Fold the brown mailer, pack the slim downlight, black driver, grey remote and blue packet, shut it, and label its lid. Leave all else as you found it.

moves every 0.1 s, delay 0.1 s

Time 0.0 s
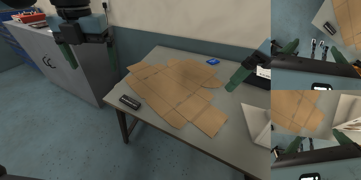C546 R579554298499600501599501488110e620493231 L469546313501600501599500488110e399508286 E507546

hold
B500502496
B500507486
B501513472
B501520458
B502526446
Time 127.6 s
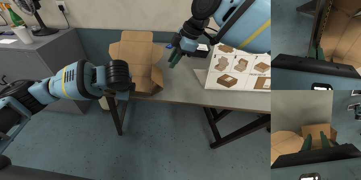C547 R539566349478597514492512401030e595531280 L490597335506588547512452587003e412566300 E508547

R466510522500500500540 L500503505483499502500
R457513528500499500540 L500503506479499503500e516493505
R459513527500500500540 L500503505480499503500e516492505
R461518522501500500540 L500504503487500502500
R464525515501500500527
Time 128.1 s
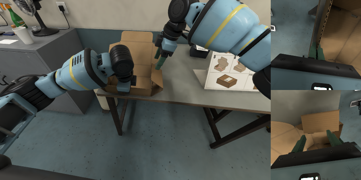C547 R522572360478597513492512401085e569534288 L490597337503598521513479597003e418563302 E508547

R478529508
R495529503
R509519500500500500500
R516507499
R519501499e519497498
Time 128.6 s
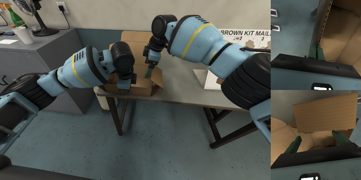C547 R517584362479597514492512401105e568540288 L490597337503598520513480597003e418563302 E508547

R519501498
R512500499
hold
hold
hold
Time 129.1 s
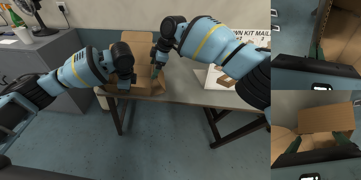C547 R523584362478597514492513401105e573539288 L490597337503598520513480597003e418563302 E508547

hold
R503503500500503500503
R505505500499505500500
R505507501498504500500
R502507501498502500494
R500507499500500500500 L500505500
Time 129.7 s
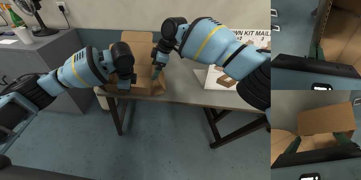C547 R525586362479597513487511401108e574540288 L490597337503598520513480597003e418563302 E508547

R499506497502500500491
R499506495
R500505496502500499489
R499506495502499499500 L500505501498499501500
R500506498503500499489 L500505501497500501500
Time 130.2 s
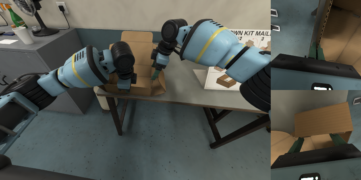C547 R524586359479597515487512402083e578540287 L490597337503598519513481597003e419563302 E508547

R499508497502500500500 L500505501496500501500
R500508498502500500489 L500505501495500501500
R499508496 L500505501495500501500
R500508498501500499489 L500505501495500501500
R499509496499499500500 L500505501495500501500
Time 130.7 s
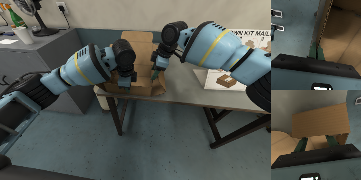C547 R524587357479596517487514402053e581541286 L490597338502599512513488598003e421562303 E508547

R500509498498500500489 L500505501495500501500
R499510496496499500500 L500505501495500501500
R499510497494500500490 L500505501495500501500
R499510496489500500500 L500505501496500501500
R500510498488500501489 L500505500498500501500
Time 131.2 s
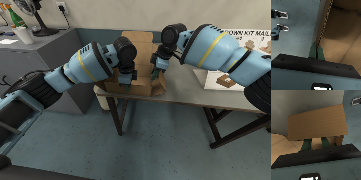C547 R524590356478597510487507401026e577542287 L490597339501600503513497599003e424562303 E508547

hold
R500507500500500500500
hold
hold
hold
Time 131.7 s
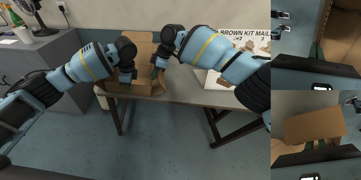C547 R523590355477597503487500401015e575543288 L491597339501600502513498599003e424562304 E508547

R499497503
R497489507501500499500
R494488517506500499500
R493494526511500499540
R495501531516500499540
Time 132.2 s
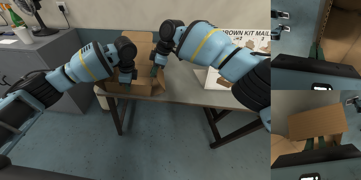C547 R522587359478597508487505401016e570541288 L491597339501600502513498599003e424562303 E508547

R497504531518500499540e500500501
R500509527512500500540
R502512521504500500540
R507511511500500500531
R512504502
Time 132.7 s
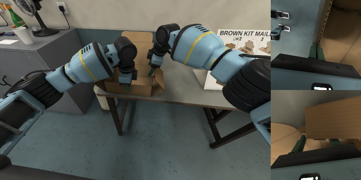C547 R521591373479594526487524404086e566543289 L491597339501600502513498599003e424562303 E508547

R515500499
R513500498
R508501499
L500505500
hold
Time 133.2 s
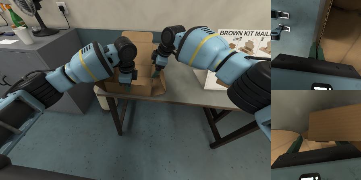C547 R527591372479594526487524404095e572543288 L491597339501600502513498599003e424562303 E508547

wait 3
R500501501
R500501502
hold
R500501501
hold
R500501500
R501501497
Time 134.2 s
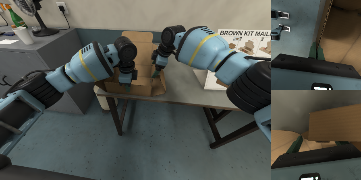C547 R527591372479594526487524404095e571543288 L491597339501600502513498599003e424562303 E508547

R502501493
R501498489496500501500
R499495487492500501500
R497494485490499501500
R496495485489499501500
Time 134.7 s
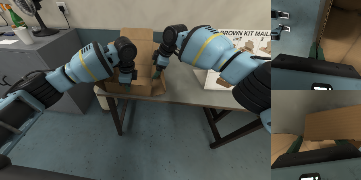C547 R527589367478596520487518402095e574542288 L491597339501600502513498599003e424562304 E508547

R497497485490501501500
R497498485491502501500
R498500485492502501500
R497502486494502501500e507498498
R497505487
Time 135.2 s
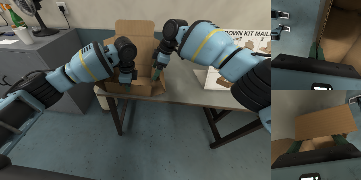C547 R525587359476597505485502401095e574541288 L491597339501600502513498599003e424562303 E508547

R497507488499502500500
R497508490499502500500
R498509492
R498509494
hold
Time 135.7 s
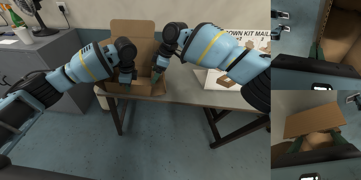C547 R524588354476597506482501402094e579542287 L491597339501600503513497599003e424562303 E508547

L500505501498499501500
hold
hold
R498508498
R498508498499500500500 L500505500499500500523
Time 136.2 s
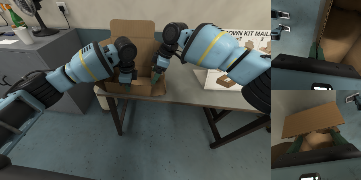C547 R524588354476597505482501402094e579542287 L491597339501600502513498599003e424562304 E508547

hold
hold
hold
hold
hold
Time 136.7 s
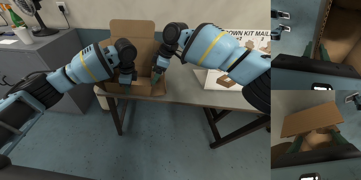C547 R524588353476597505482500402095e579542287 L490599338500600501513499599026e424562303 E508547

hold
L500489501e500488503
L500472501e498472505
L500461502e500460506
L500459501e498457503
L491465504502504499500e488467499
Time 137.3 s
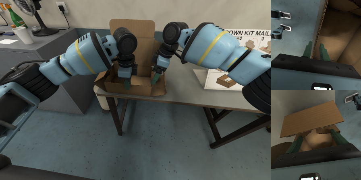C547 R524588353476597505482500402095e579542287 L491586339500600501513499599026e423547305 E508547

L477475509507510496540e472485495
L469482512511517492540e457498490
L468483513515523489540e447502484
L469483513517526488540
L469484514518527487540
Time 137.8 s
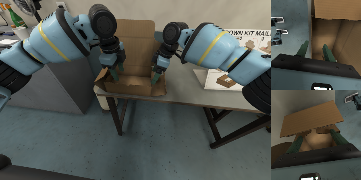C547 R524588353476597505482500402095e579542287 L478573343516597518539477589064e401544299 E508547

L469487515518526487537
L469491516517526488500
L469494518517527488500
L469496519518527487500
L469498519518526487500
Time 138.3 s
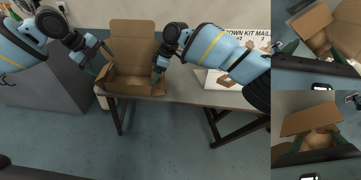C547 R524588353475597504482500402095e579542287 L461567352550580532564441548108e379552284 E508547

L470500519518526488500
L476508516518526489500e495524490
L483519513516523489500
L494530508511516492500
L505535504506507497500
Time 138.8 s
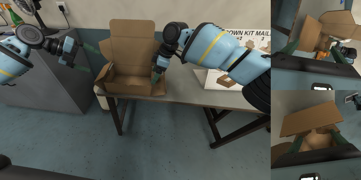C547 R524588353476597504482500402095e579542287 L448572360578557525559420497108e376564279 E508547

L509528501
L504513501
hold
hold
hold
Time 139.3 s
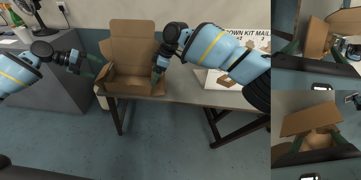C547 R524588353475597504482500402095e579542287 L450581360580556524559419493108e377568278 E508547

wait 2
L500501501
hold
L500501501
hold
L500501501
L504504502
L518514506
L531521509499500500490
L529512506
L519498502500500500485
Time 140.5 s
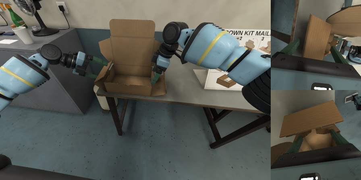C547 R524588353475597504482500402095e579542287 L459586363580556523559419493098e383571282 E508547

L512495499
L511498498500500500485
L508501499
L506502500500500502500
L506502500502501512500
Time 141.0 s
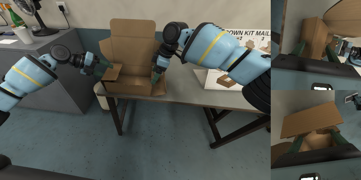C547 R524588353475597504482500402095e579542287 L465585362579556523559420493070e385571284 E508547

L508502499503501523496e509478515
L508506499504500530500e514473519
L507511500505500534490e521476521
L504517500505501535500e525479521
L501521501504501534480
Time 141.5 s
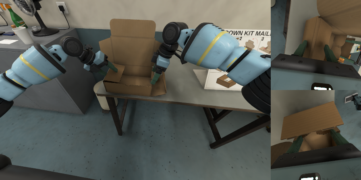C547 R524588353475597504482500402095e579542287 L468589362545585528589457488057e393559293 E508547

L496525506504500532500
L497527511503500527490
L498524515502500515493
L498518515501500504466
L495511512504500500500
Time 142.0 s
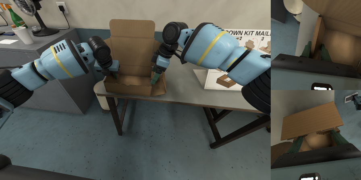C547 R523588353475597504482500402095e579542287 L466599366504594533599500487025e405557300 E508547

L496507508506501499500
L497506505505500500500
hold
hold
L499507508504500499506
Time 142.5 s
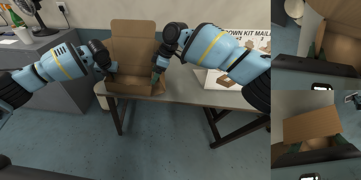C547 R523588353475597504482499402095e579542287 L465600368506592538599500485009e403557299 E508547

L501509511507501499500
L500513510
L499518506502499500500
L499519504
L499520503
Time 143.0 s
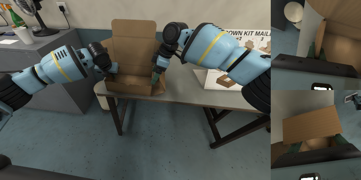C547 R524588353475597504482499402095e579542287 L466601371507589545599500484010e402559298 E508547

L498521503
L498522503
hold
hold
hold
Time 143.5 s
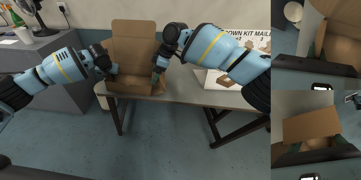C547 R523588353475597504481499402094e579542288 L466602371507589544599500484010e402560299 E508547

L498521503500499500515
Le499503499
L498520503
hold
hold
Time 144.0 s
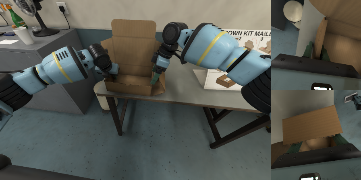C547 R523588353475597504481499402094e579542287 L466602371508590543599499484024e402559299 E508547

L498513504
L499504504
L499498504
L500495504
L500495502
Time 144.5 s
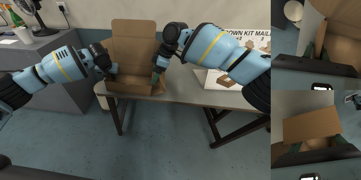C547 R523588353475597504482500402094e579542287 L465601371507590543599500484024e402558298 E508547

hold
L499500501500500500500
hold
L500501501500500500476
L500502503
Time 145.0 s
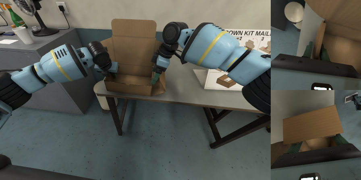C547 R524588353475597504482500402094e579542287 L465600371507589544599500484024e402558298 E508547

L500505505
L499505505
hold
R499499501
R499485499
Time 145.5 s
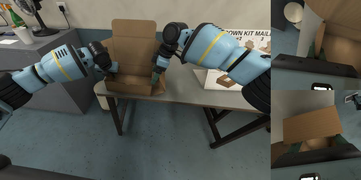C547 R524588353476597504481500402094e579542287 L466600372508589544599500484009e403558299 E508547

R498471496
R498463491501500499513 L499506502
R503469492504496500500e512481495
R511478497510490501500
R518486501516485502500
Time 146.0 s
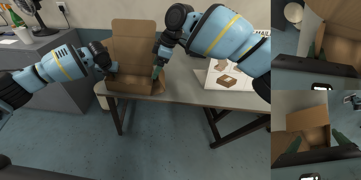C547 R524574350476597508486505401108e585535285 L466601372508589544599499484009e403558299 E508547

R519488502520480503500
R519489502523477503500
R520493501524477503500
R520498499524477503500
R519501498524477503500
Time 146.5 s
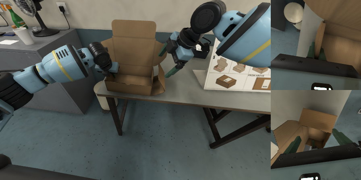C547 R534568350463586534522544413108e607541275 L466601372508589544599500484009e403558299 E508547

R518504496524477503500e536521473
R517507496524477503500e532522473
R514510497524476503500
R508514497524476503500
R501518498523478503500
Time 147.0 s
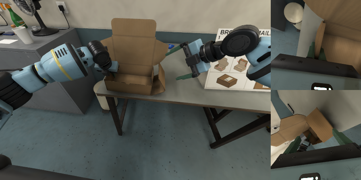C547 R543570347441564549548576457108e622553260 L466600372508589544599500484009e403558298 E508547

R495520500521480503500
R491521502515486502500
R490523502507493501500
R493517501501498500500
R497508501
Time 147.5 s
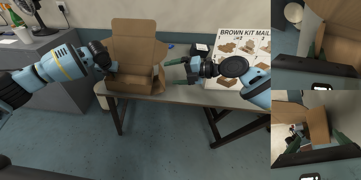C547 R540581347427549547552585492108e622564258 L466600372508589544599500484009e403558298 E508547

hold
hold
R499502503
R490509515
R481516525500499500500e478505521
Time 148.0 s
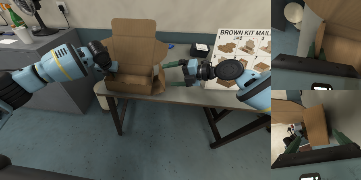C547 R539582348427550547552585491108e620565260 L466600372507589544599500484009e403558299 E508547

R476517521
R477512511500500499494
R479505504500501498500
R481495503500500497484
R482494503499500495500
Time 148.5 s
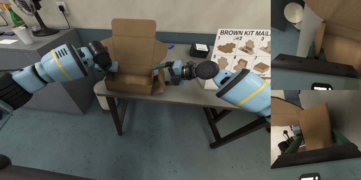C547 R528588355428551547554584492095e611566268 L466600372507589544599500484009e403558298 E508547

R483496503499500495481
R485499503
R485498502500500500500
R485498501499500493500
R484498501497499483490e479474519
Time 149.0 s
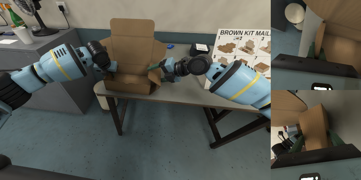C547 R523588356435561546564576490080e606560273 L464600373507589545599500484009e402558298 E508547

R483501501496499476490e469467524
R485507501495500471490e461467524
R490514500495500470490e456473522
R494518501495500470490e452480519
R500524504496499471490e453490515
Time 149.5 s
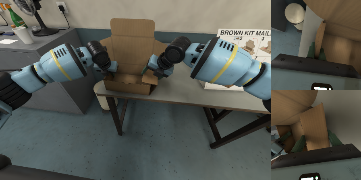C547 R519592357477589539594531484072e585543285 L464600373507589545599500484009e403558298 E508547

R508528508496499474490e457497511
R515529513496500483490
R517529517498501492490
R519527515502502496490
R522524512505503496490
